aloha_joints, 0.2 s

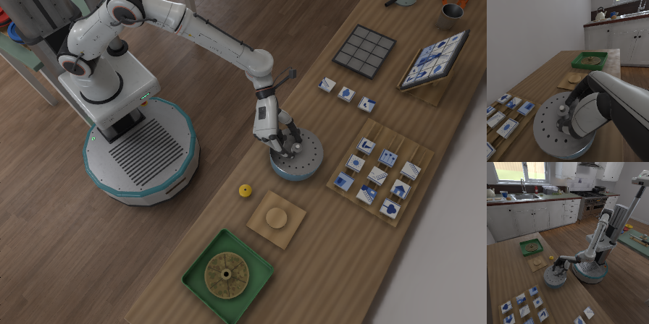R joints -39 42 83 -87 61 153, 777 339 89, 65 25 -71, 37 -93 0, 25, tips 22 34 177, 22 99 178, 10 62 95, -14 57 83, -32 58 74. Torso joints 418. Camera 1050 -104 1092, -32 25 -91, 68 74 -3
[-0.679, 0.729, 1.455, -1.522, 1.060, 2.663, 0.18, 0.022, 0.034, 0.177, 0.022, 0.099, 0.178, 0.010, 0.062, 0.095, -0.014, 0.057, 0.083, -0.032, 0.058, 0.074, 0.418]

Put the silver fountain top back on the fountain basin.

[-0.679, 0.730, 1.453, -1.522, 1.062, 2.661, 0.21, 0.021, 0.030, 0.177, 0.022, 0.099, 0.178, 0.008, 0.062, 0.103, -0.014, 0.058, 0.088, -0.031, 0.057, 0.080, 0.418]
